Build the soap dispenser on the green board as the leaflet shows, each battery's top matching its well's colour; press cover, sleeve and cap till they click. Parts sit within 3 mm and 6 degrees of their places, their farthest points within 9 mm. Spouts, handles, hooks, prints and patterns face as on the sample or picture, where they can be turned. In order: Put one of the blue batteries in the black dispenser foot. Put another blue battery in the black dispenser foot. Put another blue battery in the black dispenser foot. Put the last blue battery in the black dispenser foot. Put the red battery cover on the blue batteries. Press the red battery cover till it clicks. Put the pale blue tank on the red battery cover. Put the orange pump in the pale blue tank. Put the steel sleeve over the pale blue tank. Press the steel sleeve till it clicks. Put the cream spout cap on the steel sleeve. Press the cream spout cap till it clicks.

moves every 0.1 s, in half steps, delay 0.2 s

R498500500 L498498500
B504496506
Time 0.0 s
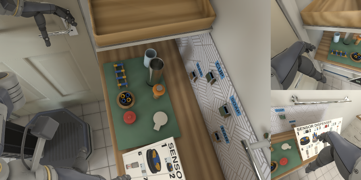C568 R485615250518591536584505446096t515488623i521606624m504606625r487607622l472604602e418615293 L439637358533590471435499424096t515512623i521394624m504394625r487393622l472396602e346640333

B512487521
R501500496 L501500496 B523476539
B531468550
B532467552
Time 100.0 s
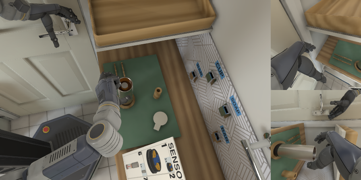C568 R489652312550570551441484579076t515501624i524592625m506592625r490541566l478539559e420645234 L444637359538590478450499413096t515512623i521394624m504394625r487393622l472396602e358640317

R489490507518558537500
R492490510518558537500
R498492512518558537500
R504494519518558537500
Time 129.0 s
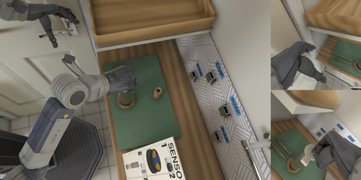C568 R495649316518597513583478551000t521544580i517547624m506544574r490540566l478539560e430644238 L443637359538590478450500413096t515512623i521394624m504394625r487393622l472396602e358640317

R484466485501498496500i499505502
R463462469509494488500i500501500
R440474449517490479500i500497499
R427484438521490474500
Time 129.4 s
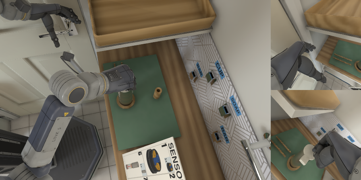C568 R494647315516598510583481553000t521544580i517550625m506544574r490540566l478539560e431644238 L444637359538590477450499413096t515512623i521394624m504394625r487393622l472396602e358640317

R428488436521490472500e343472400
R433490440521490472500i500501500e348444393
R438494444522490470500e359418393
R443496448523492468500e370398408
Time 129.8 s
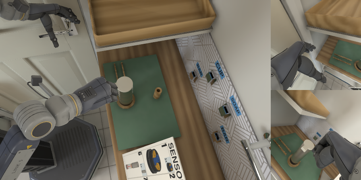C568 R482642305530592524575461554000t521544580i517547624m506544574r490540566l478539560e403643221 L444637359538590478450499413096t515512623i521394624m504394625r487393622l472396602e358640317

R449498455521492472500e393398438
R464500471517492479500i500502501
R482502487511496487500
R495502496
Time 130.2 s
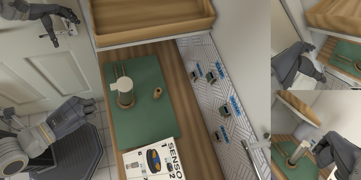C568 R468639292549576542558435550000t521544580i518546624m506544574r490540566l478539560e375622202 L444637359538590478450499413096t515512623i521394624m504394625r487393622l472396602e358640317

hold
hold
hold
hold
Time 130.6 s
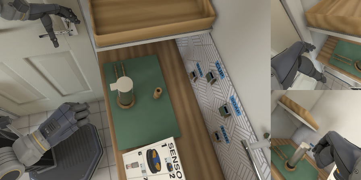C568 R466639291553571547553429547000t521544580i518548624m506544574r490540566l478539560e370617201 L444637359538590478450499413096t515512623i521394624m504394625r487393622l472396602e358640317

hold
L500500500
R499502502
hold
R500500500
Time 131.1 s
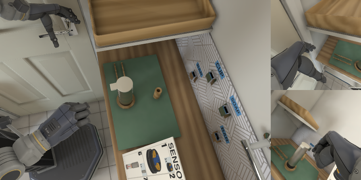C568 R466639291553571547553430547000t521544580i518548625m506544574r490540566l478539560e370618201 L444637359538590478450499413096t515512623i521394624m504394625r487393622l472396602e358640317

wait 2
Rt500500503i499504501m500500501
Rt499497520i498519504m499501513r500499506l500499501
Rt496478540i498539504m498517537r499503528l501497516
Rt495455539i501546501m498540547r498532551l498512540
Rt496451522i504538496m499554534r497559546l494547545
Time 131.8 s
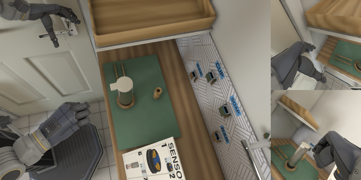C568 R466640291553571547553430547000t521544586i517552626m506543578r490540568l478539560e370618201 L444637359538590478450499413096t515512623i521394624m504394625r487393622l472396602e358640317

Rt498464504i504524495m500546514r499556525l493566523
Rt499483498i503513497m500527502l497547503
Rr500515499l499524493
Rr500509498
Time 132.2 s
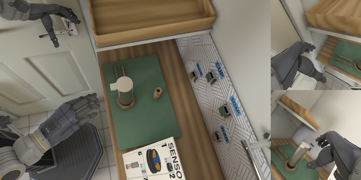C568 R466640291552571547553430547087t516495625i519598626m504595626r487590623l473580610e370618201 L444637359538590478450499413096t515512623i521394624m504394625r487393622l472396602e358640317

Rr500506499l500505498
hold
hold
hold
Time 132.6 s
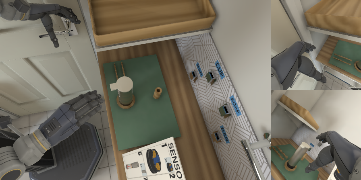C568 R466640291553571547553430547096t515488623i521606624m504606626r488606622l472604602e370618201 L444637359538590478450499413096t515512623i521394624m504394625r487393622l472396602e358640317

hold
hold
hold
hold
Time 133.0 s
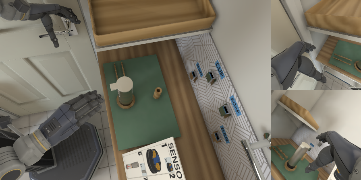C568 R466640291552571547553430547096t515488623i521606624m504607626r488607622l472603603e370618201 L444637359538590478450499413096t515512623i521394624m504394625r487393622l472396602e358640317

hold
hold
hold
hold
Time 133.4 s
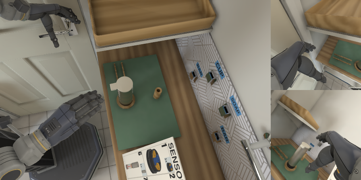C568 R466640291552571547553430547096t515488623i521606624m504607626r488607622l472603603e370618201 L444637359538590478450499413096t515512623i521394624m504394625r487393622l472396602e358640317

done
